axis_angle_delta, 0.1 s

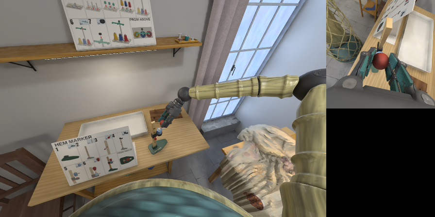R 599 48 267, -31 52 -79, 87 50 -1, 37. Camera 133 7 819, 73 7 -67, 9 -100 0

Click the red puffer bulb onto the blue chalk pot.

position: -0.8 1.4 -0.1; rotation: 0.90 -0.44 0.03 0.1; gripper: 0.0
